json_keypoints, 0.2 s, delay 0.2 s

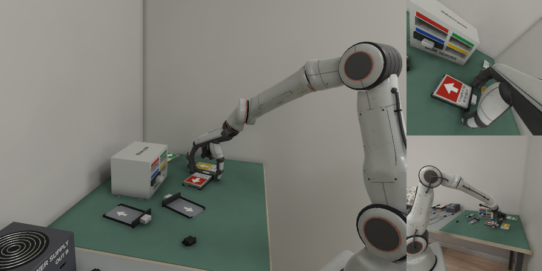R 683 16 823, 3 -1 -100, 95 30 2, 89, tips 21 11 177, 34 121 178, 9 121 178, -14 57 94, -30 55 84. Base. Camera -85 690 1251, 73 -62 -27, -63 -77 6
{"arm": {"points": [680.2, 17.8, 942.9, 631.2, 0.0, 821.8, 735.4, 32.6, 824.1], "thumb": [21.5, 10.8, 176.7], "index": [33.7, 121.1, 177.9], "middle": [9.3, 121.4, 178.2], "ring": [-14.2, 57.4, 93.5], "little": [-30.1, 55.4, 84.1]}, "base": [0.0, 0.0, 0.000]}

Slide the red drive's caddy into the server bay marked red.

{"arm": {"points": [680.2, 17.7, 942.8, 642.9, 3.6, 822.0, 723.7, 28.9, 823.8], "thumb": [21.6, 21.2, 176.8], "index": [33.7, 112.2, 178.0], "middle": [9.3, 105.1, 178.3], "ring": [-14.4, 57.6, 93.3], "little": [-29.5, 55.5, 84.3]}, "base": [-0.1, -0.1, 0.000]}
